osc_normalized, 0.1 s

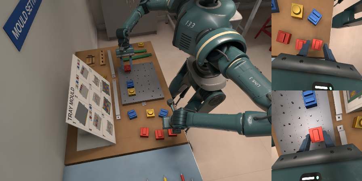R 401 -148 63, 0 40 -92, 100 1 0, 42. L 237 319 72, -5 -39 -92, -99 13 0, 45. Base. Camera 426 718 832, -5 -65 -76, -99 15 -6

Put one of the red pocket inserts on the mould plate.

[0.000, 0.000, 0.000, 0.000, 0.000, 0.000, 0.42, -0.003, 0.007, -0.012, 0.000, 0.000, 0.000, 0.17, 0.000, 0.000, 0.000]
